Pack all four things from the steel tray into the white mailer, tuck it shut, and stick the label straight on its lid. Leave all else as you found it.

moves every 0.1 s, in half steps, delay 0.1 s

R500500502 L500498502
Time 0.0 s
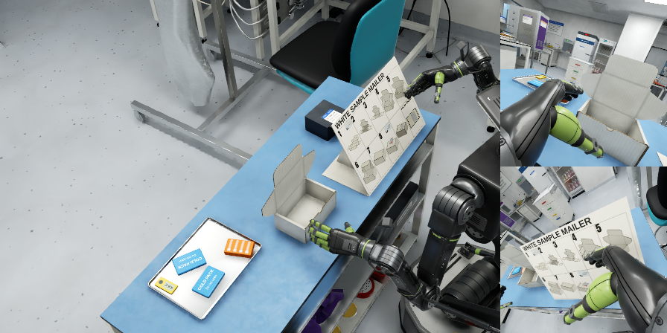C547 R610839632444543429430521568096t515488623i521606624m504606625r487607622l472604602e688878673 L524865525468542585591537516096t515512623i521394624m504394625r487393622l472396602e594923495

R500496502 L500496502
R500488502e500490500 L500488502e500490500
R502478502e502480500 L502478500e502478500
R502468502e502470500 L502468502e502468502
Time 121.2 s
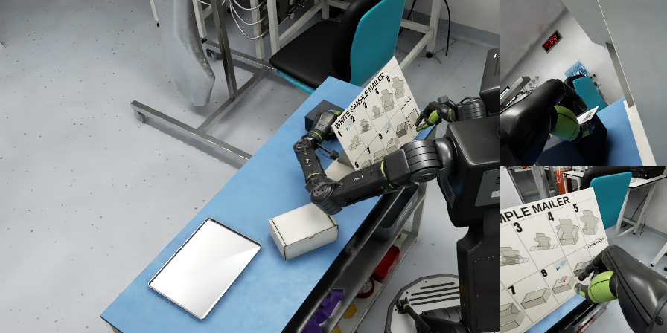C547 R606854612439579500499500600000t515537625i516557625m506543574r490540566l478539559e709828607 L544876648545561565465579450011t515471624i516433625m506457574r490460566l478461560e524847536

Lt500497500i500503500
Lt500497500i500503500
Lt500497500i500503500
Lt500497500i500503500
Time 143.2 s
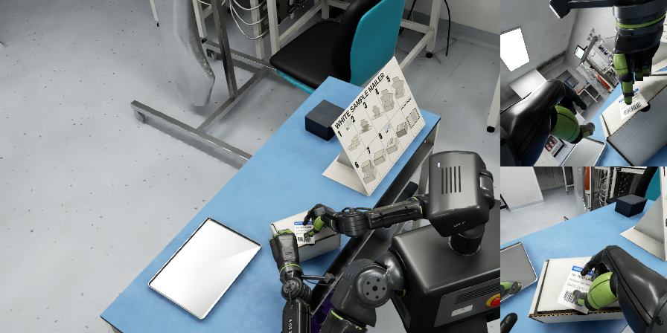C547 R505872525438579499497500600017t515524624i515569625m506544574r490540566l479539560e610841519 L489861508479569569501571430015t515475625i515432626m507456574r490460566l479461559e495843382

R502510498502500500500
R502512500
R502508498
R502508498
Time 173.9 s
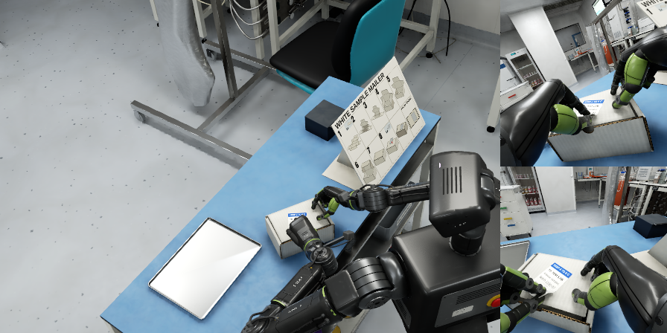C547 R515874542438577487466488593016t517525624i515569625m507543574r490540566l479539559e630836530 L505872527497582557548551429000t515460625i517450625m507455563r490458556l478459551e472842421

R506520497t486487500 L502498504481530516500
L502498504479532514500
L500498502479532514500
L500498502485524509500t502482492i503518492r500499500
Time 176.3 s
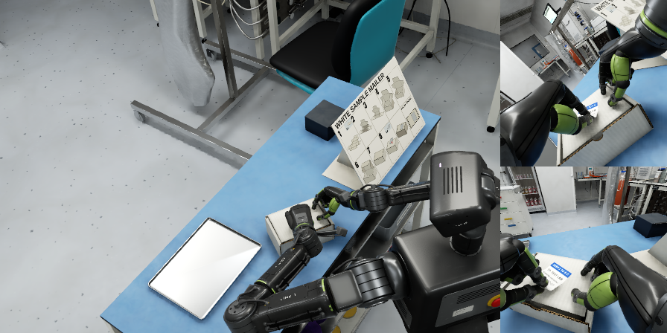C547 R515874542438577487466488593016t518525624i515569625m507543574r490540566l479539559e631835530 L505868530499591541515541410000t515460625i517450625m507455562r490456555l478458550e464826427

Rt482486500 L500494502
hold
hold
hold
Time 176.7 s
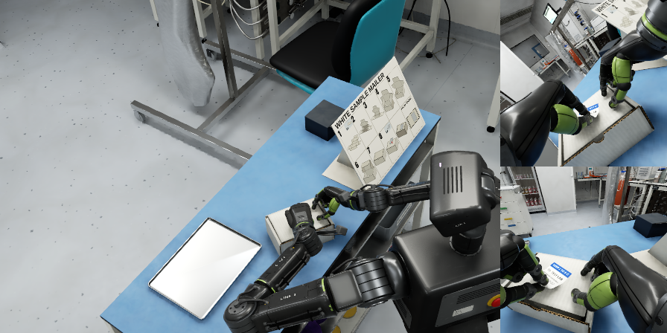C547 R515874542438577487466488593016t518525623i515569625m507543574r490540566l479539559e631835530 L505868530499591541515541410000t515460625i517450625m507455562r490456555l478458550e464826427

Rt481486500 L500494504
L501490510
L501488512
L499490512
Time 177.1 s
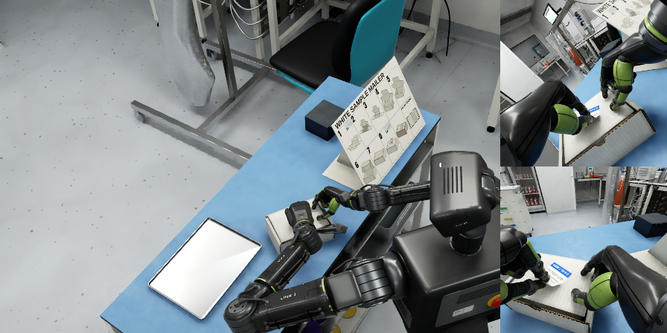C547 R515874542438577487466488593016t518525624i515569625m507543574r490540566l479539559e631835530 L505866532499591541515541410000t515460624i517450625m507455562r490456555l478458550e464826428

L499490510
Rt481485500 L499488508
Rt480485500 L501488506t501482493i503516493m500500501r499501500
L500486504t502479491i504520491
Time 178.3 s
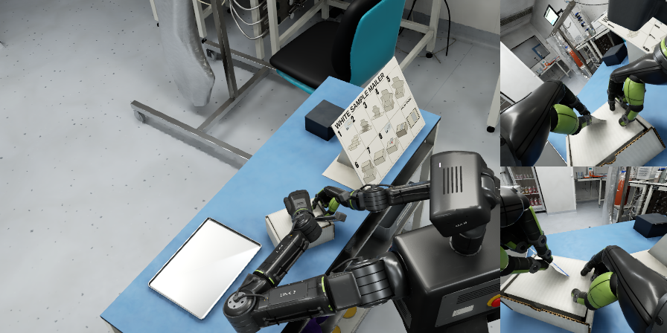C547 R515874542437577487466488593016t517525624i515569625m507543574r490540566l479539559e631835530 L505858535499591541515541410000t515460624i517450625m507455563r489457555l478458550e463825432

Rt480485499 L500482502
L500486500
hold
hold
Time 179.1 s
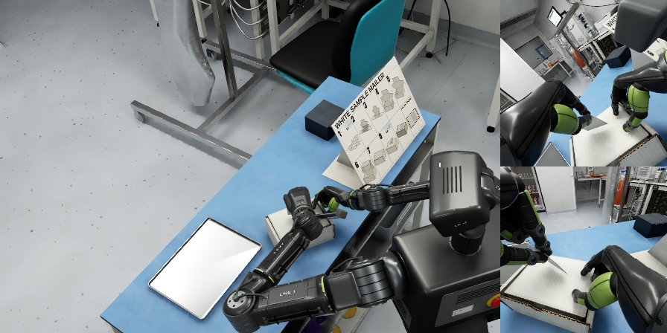C547 R514873542438577487466488593017t515524624i515569625m507543574r490540566l479539559e630835530 L505855536497590544517544412000t515460624i517450625m507455563r489457555l478458550e463825432

R511486507 L510506499525478508500t502483493i503517493
R517490515t491492498 L512508499527476508500t503479491i504520491
R520498520t496499499 L512512501527476508500t503476489i504523489e535562507
R516510517t500504500 L510514503527476508500t503473487i505526487e539562509
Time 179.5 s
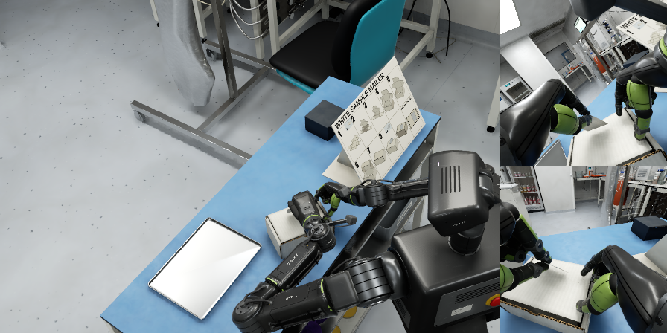C547 R516871544439578487466488593030t501511624i515569625m507543574r490540566l479539559e631833531 L506856537487582556527558423000t515460624i517450625m507455563r489457555l478458550e468836433

R509518509t505508501 L508516503525476508500t504470485i506529484e543562508
R504524504t507510501 L508516503523478508500t505467483i507531482e543554508
R502528502t508512500 L507512505519484506500t505471485i506529484e537542507
R498524500t505512499 L504508504510492503500t503478490i504521490m500500499r500499500e520524504
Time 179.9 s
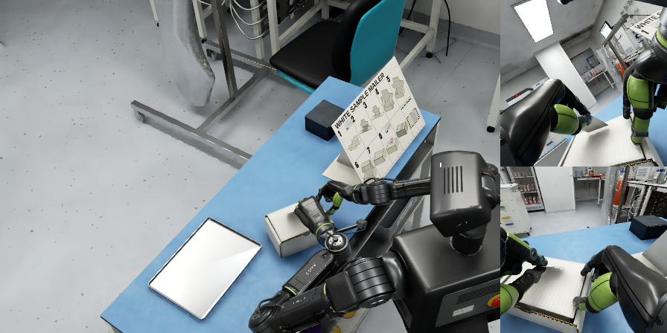C547 R518873546439578487465488593025t511516625i515569625m507543574r490540566l479539559e633833532 L507859538471568568536573442000t514459624i517451625m507455563r489457555l478458550e477849434

Rt501510499 Lt503485494i503514494
Rt498508499
Rt497503500i500499500
Rt497505499i500494499m500500499r500500499 L500498500
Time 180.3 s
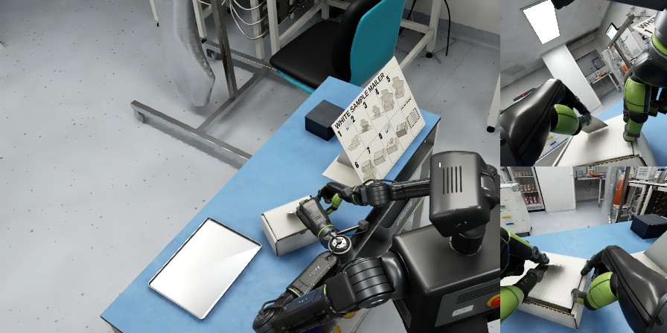C547 R518874546439578487465488593016t518525624i515569625m507543574r490540566l479539559e633834531 L507860538469566569537575445000t515459624i517450625m507455562r490456555l478458550e479852435

Rt498509498i501489498m500500497r500500497l501500497 L494496505500498500500
Rt498508498i501492498 L487494509
Rt497504499i500498499m500500497r500500497 L483496512
Rt496499501i499503501m500500497r500500497l500500498 L483498512
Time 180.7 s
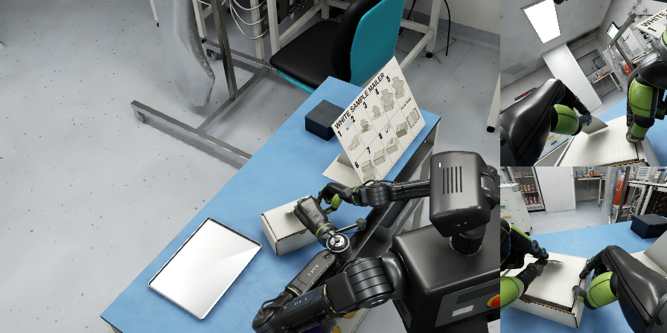C547 R518875546439578487465488593006t519531623i516560623m507543571r490540563l479539557e633834531 L505860540468565569538575446000t515459624i517450625m507455562r490456555l478458550e479851435

Rt496497501i499505501m500500497l500501498 L491504507
Ri499505501r499501499 L498506500
Rt496496501i499505501m499500500r499501501l500501501 L502506498498500500500
Rm500500502l500500502 L504506496496500498500
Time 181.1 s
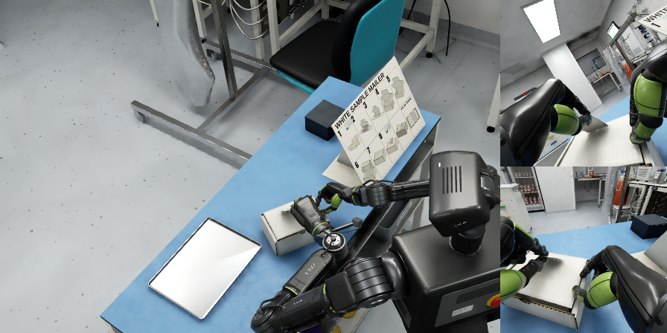C547 R518875546439578487465488593008t519530623i516564624m507543568r490541560l479540555e633834531 L503861541468566568538575446000t515459624i517450625m507455562r490456555l478458550e478851435

Rt496496501m500500503r500500502 L505508493492500497500
Rt496495501i499503501r500500502l500499502 L505508492490500497500
Rm500500502 L505508492488500495500
Rr500500501 L505512492488500495500
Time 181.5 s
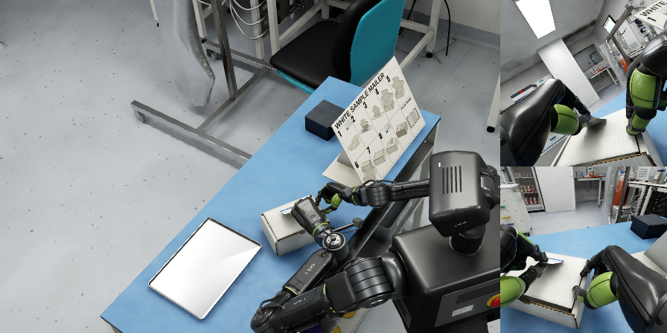C547 R517875546439578487465488593010t519530623i516566625m507543571r490541563l478539557e633834531 L504863539470571564539570441000t515459624i517450625m507455562r490456555l478458550e478850435

Rm500500502r500500501 L503514494488500495500
Rl501500501 L503516494488500495500
Ri500502500r500500501 L504516496488500495500
L504518496488500495500
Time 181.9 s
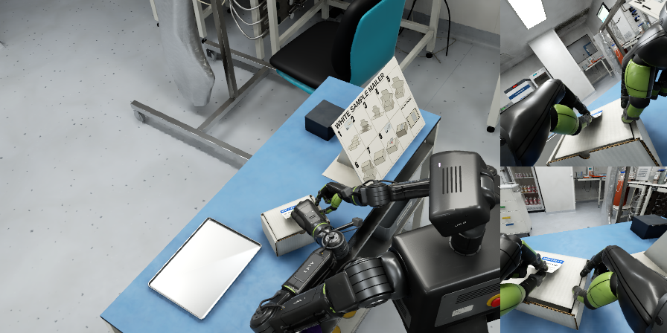C547 R517874546439578487465488593010t519530623i516566625m507543572r490541564l478539558e633834531 L504866538473577558542564435000t515459624i517450625m507455562r490456555l478458550e478850435

L504516498492500497500
L504514496
L502512498
L502510500
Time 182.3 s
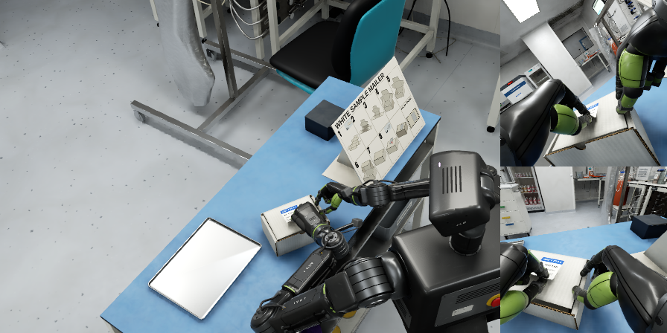C547 R518875546439578487465488593011t519530623i516567625m507543573r490541565l479539559e633834531 L505871537474581553543559432000t515459624i517450625m507455562r490456555l478458550e478850435

L502504500
hold
Lm500500501
hold
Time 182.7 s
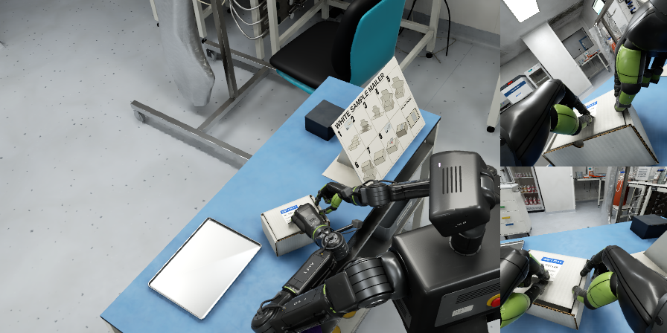C547 R518875546439578487465488593011t519530623i516567625m507543573r490541565l479539559e633834531 L505872537474581553543559432000t515459624i517449625m507455562r490456555l478458550e478851435

R502506500
R500496502
R498484504e495484507
R495474507498498500500 Lt503484494i503518492
R487472513494496501500t498497500i499502500m500500502r500500501l500500501 Lt504481492i504521490
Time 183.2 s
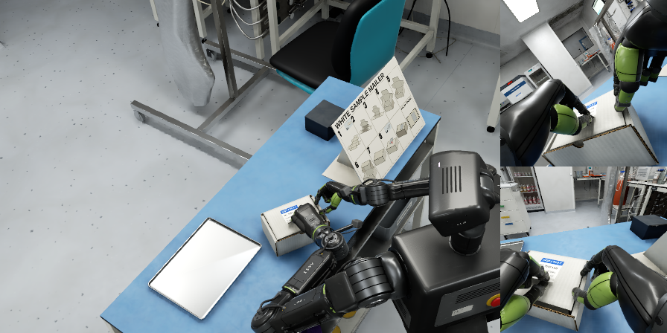C547 R517874547439578487466488593014t516527624i516568625m507543573r490541565l479539559e632833532 L505872537475581553543559432000t515459624i517449625m507455563r490456555l478458550e478851435

R504498498500500500500t500498500 L502496498t504477490i504524488
Rt500499500
hold
hold
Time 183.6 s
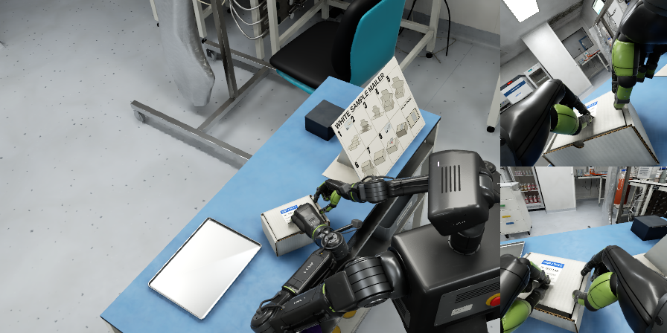C547 R517872547439578486465489593017t515524624i515569625m507543575r490541565l479539559e632832532 L505872537475581553543559431000t515459624i517450625m507455563r490456555l478458550e478851435

hold
R470488523494494501500 L504500498t504479491i504522489
R438480546486490499500 Lt503486495i502515494m500500499
R422484543484488499500 L504500498
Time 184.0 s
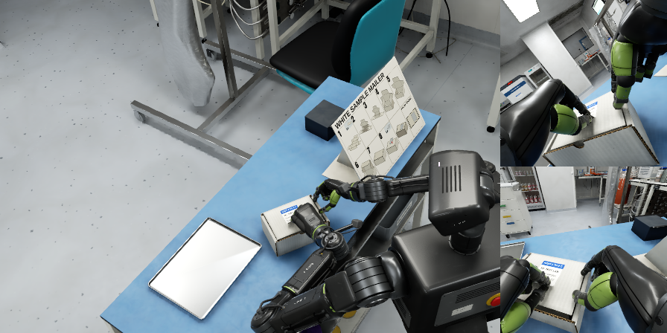C547 R515872549440578484463490593018t515524624i515570625m507543575r490541566l479539559e630830533 L505872537474581553543559432000t515459624i517450625m507455563r490456555l478458550e478851435

R422498527486490499500e406460484 Li501516493
R439506511e420474479 Lt502484494i499518492
R462510499 Lt502480492i499521490
R484518495500500502500 Lt503477490i501524488m500500501
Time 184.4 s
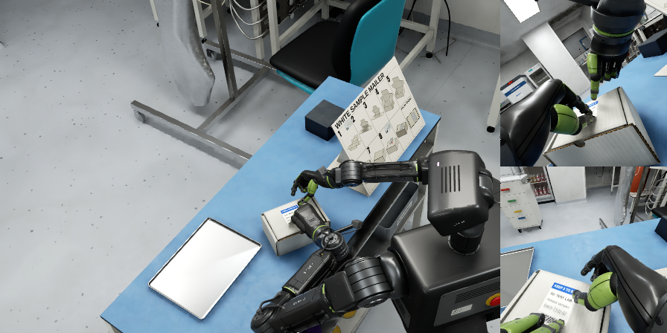C547 R500871555442577473457500590018t515524624i515570625m507543575r490541566l479539559e612821530 L505872537474581553543559432000t517459624i522451625m507455562r490456555l478458550e479851435

R498520496 Lt505473488i503526486
R504520498 Lt505480492i503518492m499500500
R504520498 Lt505484494i502514494m500500499
R502520498
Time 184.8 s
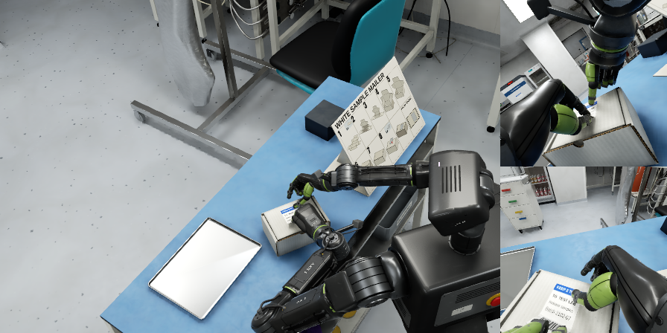C547 R496874555441576472457500590017t517524624i515570625m507543575r490541566l479539559e609823528 L505872537474581553543559432000t514460624i517451625m506455563r490456555l478458550e479851435

Rt494500500 Lt505483493i501517492
Lt504480491i498521489m500500501
Rt491500501 Lt505477490i499525487
Rt490499501 Lt505481493i501521490
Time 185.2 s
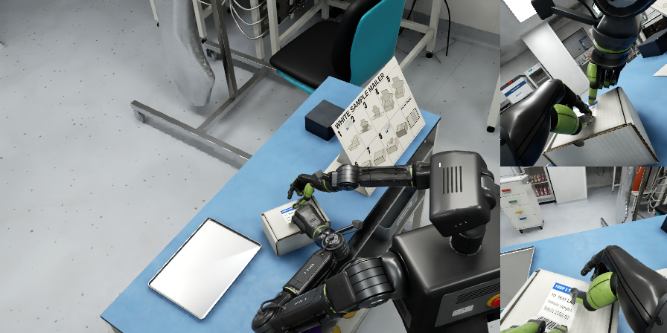C547 R496875555441576472457500590017t520525624i515570625m507543575r490541566l479539559e609824528 L505872537475581553543559432000t514459624i519450625m507455562r490456555l478458550e479851435

Rt489499500 Lt503494498i502508497m500500499
Rt488499500 Lt502501500i503499500
Rt487499500 Lt501503500i502497500
Rt487499500 Lt501505500i501495500
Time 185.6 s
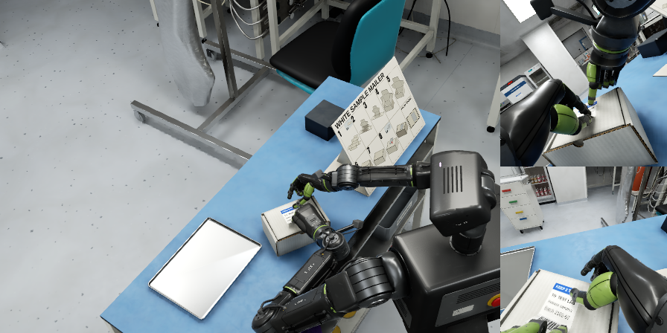C547 R496875555441576472457500590017t520525624i515570625m507543575r490541566l479539559e608824528 L505872537474581553543559432000t514460624i520450625m507455562r490456555l478458550e479851435

Rt486499499 Lt501507500i500491500m500501505r500502504l500502503
Lt501507500i498493500m500502507r500501504l501503504
Rt485499499 Lt501505500i497496500m500502508r500502506l501501504
Rt485499499 Lt501504500m500500506r500501503l501500502
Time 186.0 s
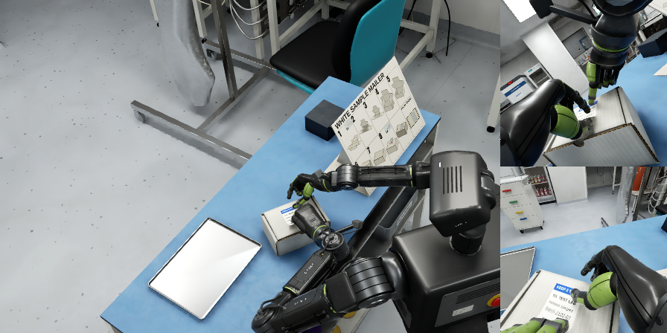C547 R496874555441575471457500590017t518525625i515570625m507543575r490541566l479539559e608823528 L505872537474581553543559432001t515466624i520443625m507456565r490458558l478459552e479851435

R504522498 L504494496i498500500m500499505r500500502l500500502
R504524498t485499499 L505492492t500504501i498500500r500500502
L509492487t500503501l500500502
Rt484499499 L511494483r500500502
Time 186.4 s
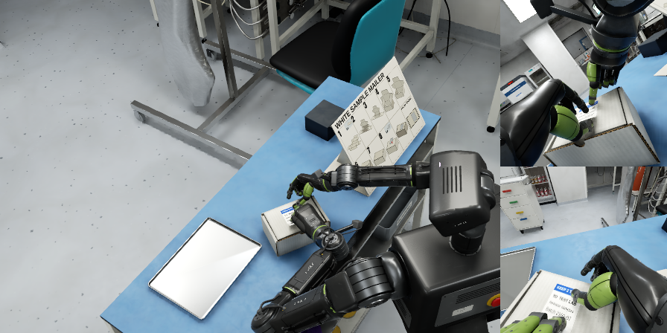C547 R496874555441575471457500590017t517524624i515570625m507543575r490541566l479539559e608823528 L505872537474581553543559432005t516468624i517441625m507456573r490459562l478460556e478851435

L510496481t500501500r500500502l500500502
R504526500t483500498 L507498483t500497500
L507498485t500496500
Rt482499498 L507498485r500501501l501500501
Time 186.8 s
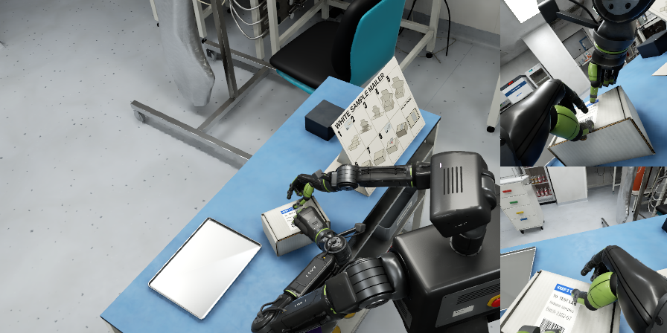C547 R496874555441575471457500590017t517525624i515570625m507543575r490541566l479539559e608824528 L506871533474581554543559432006t515470625i516441625m507456574r490459564l478460558e478851433

L507498485
L507496487
L505496492l500501501
Rt481499498
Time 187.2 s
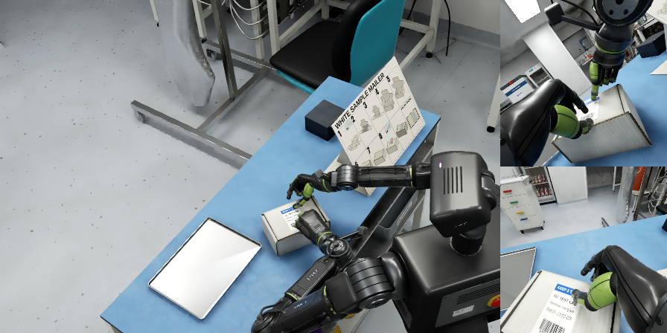C547 R496874555441575471457500590017t517525624i515570625m507543575r490541566l479539559e608824528 L508871530474581553543559432003t515466625i516441625m507456574r490460566l479460559e478850431

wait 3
Rt481498498
L500500504
hold
hold
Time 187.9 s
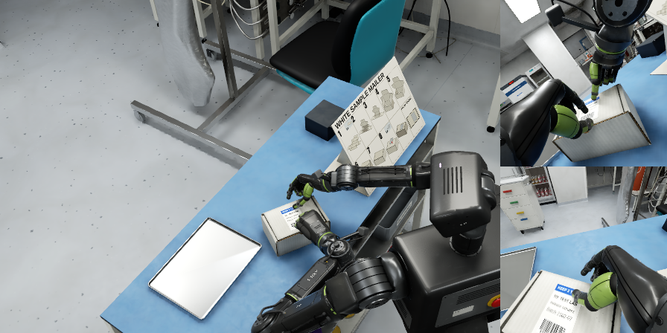C547 R496874555441575471457500590017t516525624i515570625m507543575r490541566l479539559e608824528 L508870529474581553543559432003t515466625i516441625m507456574r490460566l478461560e478851431

Rt481498499
hold
L502500498t499494500i500504501
L506504479506500503500
Rt482497498 L509510461515500507500t500494500i501506500
L504520457521500508500t500496500i501506499e500496454
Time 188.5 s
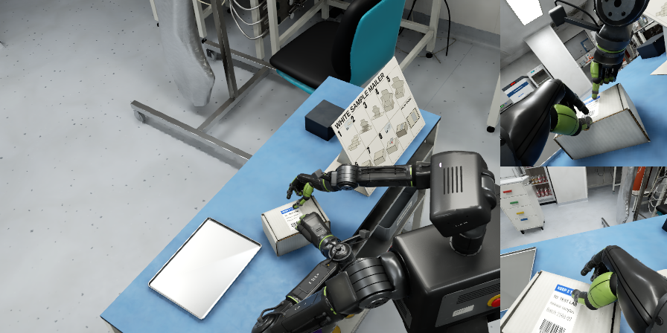C547 R496874555440575471457500590017t516524625i515570625m507543575r490541566l479539559e608823528 L509871527473578556542562434000t515461625i516444626m507456574r490460566l478461560e478851429

L499528462525500510500t501491497i502512496r500500499l501500499e502496458
L492538475525500510500t502480492i504522491m500500497r500500497l501500497
L487544487525500510500t504469484i506531483
Rt483497498 L486542497521500510500t505468482i507532481m500500497r500500497l501500497
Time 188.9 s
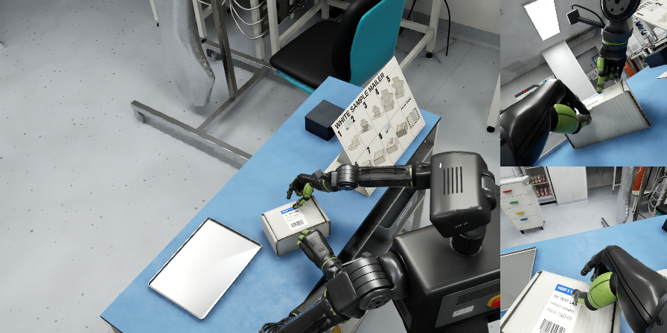C547 R496874555441575471457500590017t516525625i515570625m507543575r490541566l479539559e608823528 L507877520468565569538575446000t514458624i517449625m507456572r490460564l479461558e479850420

L486536503517500509500i507532481m500500497r500500497l501499497
L491524509512500505500t506469483m500500497r500500497
R506526499t483496499 L493512513m500500497r500500497l500500498
R511526493510500497500 L497504510502500502500m500500497r500499497l500500498
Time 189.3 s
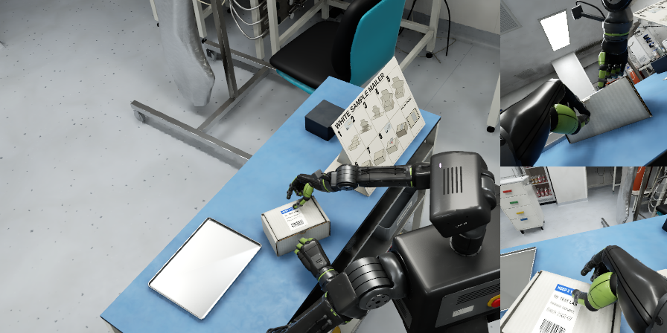C547 R496874555441575471457500590017t516525624i515570625m507543575r490541566l479539559e608824528 L505884521465555576533583456000t511456623i517450625m507456568r490460560l479460554e482853418

R515524485514500501500 Lt508470484m500500497l500500498
R518524476518500502500t483494499 Lm500500497r500499498l500499498
R521522468518502502500t483490500 Lr500499498
R525522464518502502500t482485500e532544493 Lm500499498l500499499
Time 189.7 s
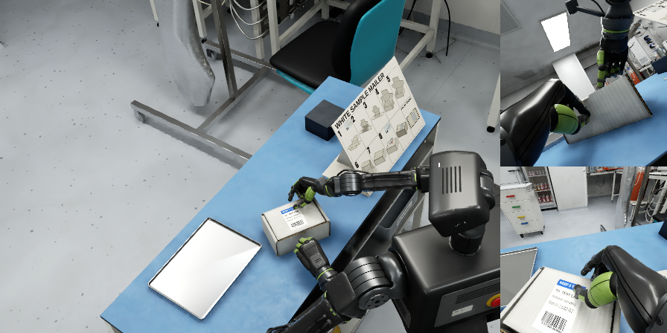C547 R497874552438576478457491590007t517534622i515570625m507543575r490541566l479539559e612827528 L504884522465554576533584456000t511456623i517450625m507456564r490459557l479460552e483854419

R525522462516500503500t483481501 Lr500499499l500499499
R523522462t483478501 Lr499498499
R521522460t483475502
R521524460t485472502
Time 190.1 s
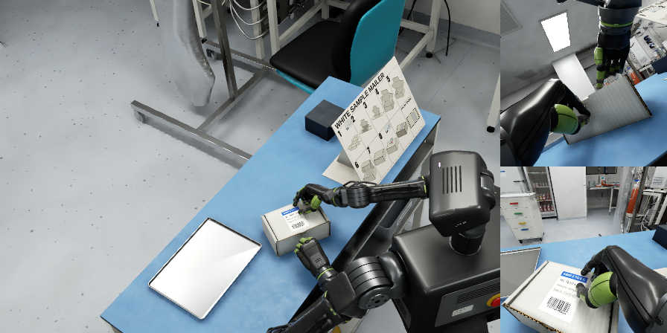C547 R501874545436575485458482589005t514537621i515570625m507543575r490541566l479539559e618833528 L504884522465554576533584456000t511456623i517450625m507455563r490457556l478459551e483854419

R519522462t485470502
R514512473t486467502
R507502485t486467502
R500492498t488472500e494488505
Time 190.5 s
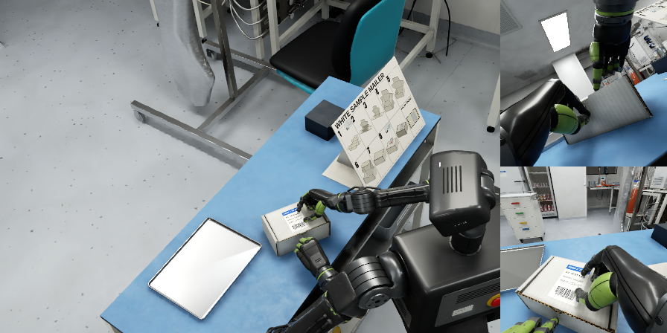C547 R503873539436575485458482589018t512524624i515570625m507543575r490541566l479539559e622836527 L504884522465554576533584456000t511456623i517450625m507455563r490457556l478459551e483854419

R493484507e489480507
R478482524t493489498e474476504 L502498500
R468484541t498499500e462474499
R462492550t509516502e453474494
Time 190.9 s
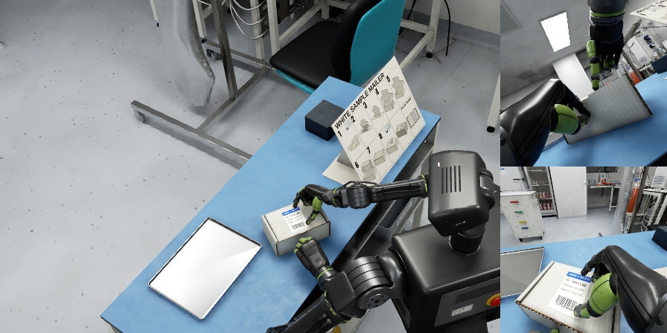C547 R499870543437576484457483589039t502502623i515570625m507543575r490541566l479539559e619832529 L504884522465554576533583456000t511456623i517450625m507455563r490457556l478459551e483854419

R466502547t511520501e453480488
R480504528t510517500e469492489
Re488496495
hold
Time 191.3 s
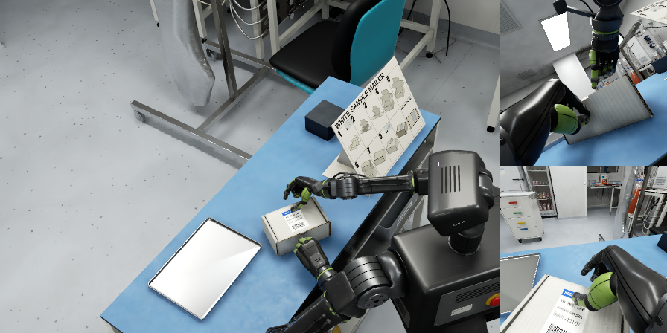C547 R493871551437576484457483589020t514522625i515570625m507543575r490541566l479539559e610828527 L504884522465554576533583456000t511456623i517450625m507455563r490457556l478459551e483854419

hold
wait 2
L502498498
L502496496
hold
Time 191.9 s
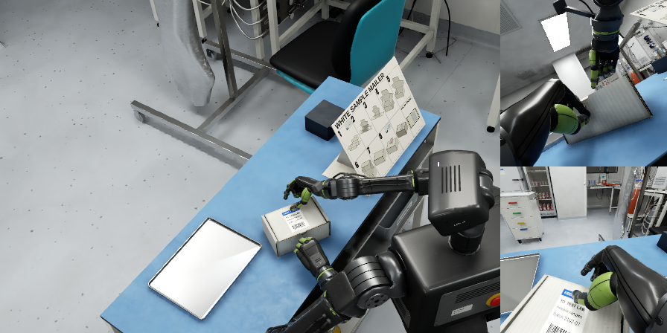C547 R493871551437576485457483589018t515524625i515570625m507543575r490541566l479539559e610828527 L504884522465554576533583456000t511456623i517450625m507455563r490457556l478459551e483854419

hold
hold
R502510498
R500522498
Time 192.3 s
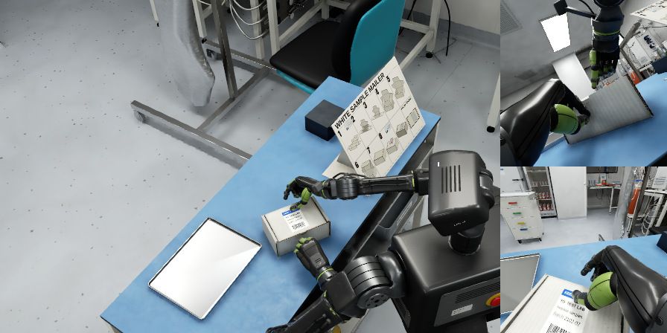C547 R493871551437576485457483589018t515524625i515570625m507543575r490541566l479539559e610828527 L504884521465554576533583456000t511456623i517450625m507455563r490457556l478459551e482853419

R500526498
R504526498
R506526495t496499500
R505524492t493497501
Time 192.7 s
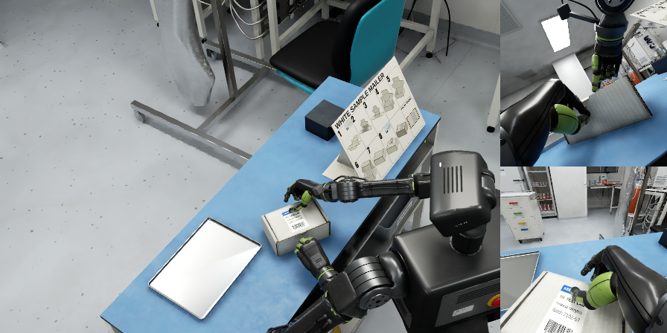C547 R494874551436576484457483589014t521528624i515570625m507543575r490541566l479539559e610830526 L505884521465554576533584456000t511456623i517450625m507455563r490457556l478459551e482853419

R510522477t490494501
R517520462t488491502
R520518454t486485503e524528496
R523516448t485481503e524526496
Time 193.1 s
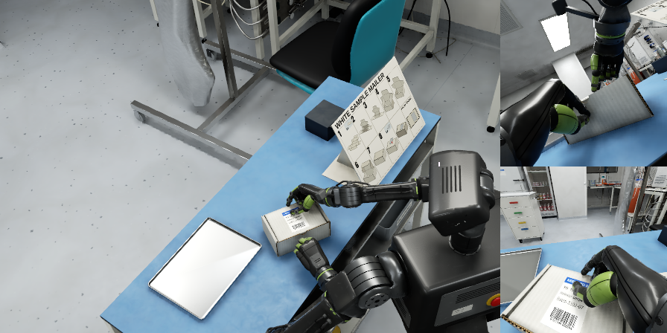C547 R495875546436575484458482589007t522536621i515572626m507543575r490541566l479539559e613833525 L504884521465554576533583456000t511456623i517451625m507455563r490457556l478459551e482853419

R525518446t484479503i501493499e522526494
R521518448t484476503i501491499e517524492
R513508467t483474503i500497500e508512497
R503498484t483472502i500500501e498498500
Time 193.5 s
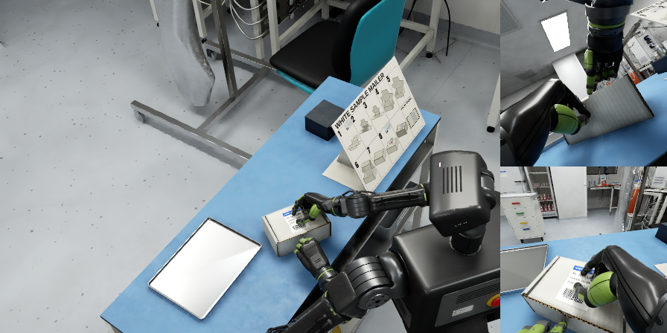C547 R499874537436575485458482589005t519536622i515569625m507543575r490541566l479539559e617837525 L504884521465554576533583456000t511456623i517451625m507455563r490457556l478459551e482853419

R496488500t485476500i500501500
R491480511t487479499 Li506530482
R477480530
R464484547t497496499
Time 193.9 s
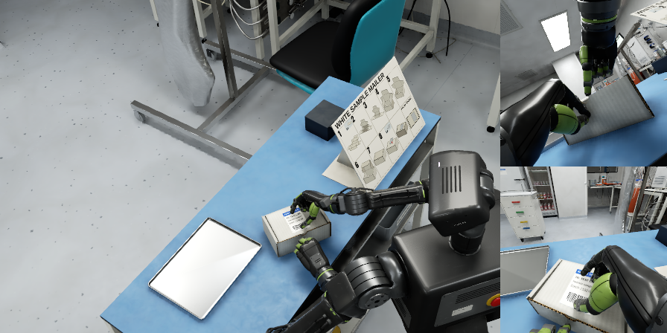C547 R497871537437576484458483589033t504509624i515569625m507543575r490541566l479539559e616835526 L504884521465554576533583456000t510456623i517451625m507455563r490457556l478459551e482853419

R459492554t506508501
R464504547t511515501e451474486
R478514528t510515500e465488487
R493522511t506510500e481506486
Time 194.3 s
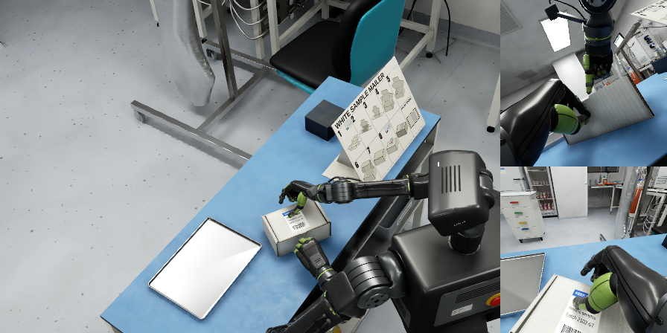C547 R489871548437576484457483589024t511517625i515569625m507543575r490541566l479539559e607829524 L504884521465554576533583456000t510456623i517451625m507455563r490457556l478459551e482853419

R502526502e491514487
R506528499e495514488
R506526497e497516490
R505524492t492499500e503516494
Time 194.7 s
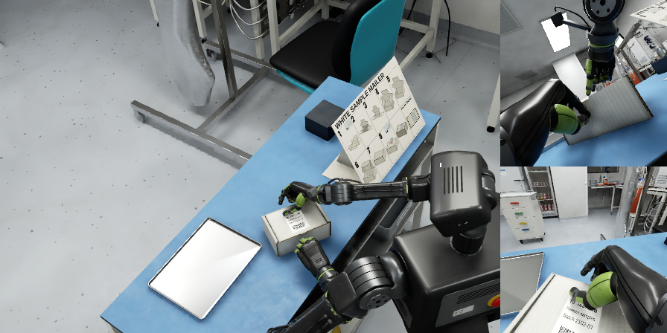C547 R489874548436575484457483589015t522527624i515569625m507543575r490541566l479539559e605830523 L505884521465554576533584456000t510456623i517451625m507455563r490457556l478459551e482853419

R510522479t490497500e514522497
R517522464t488494501e522530496
R522518456t486488502e526532496 L502498500
R526516450t484482504e526530496 Li506530482
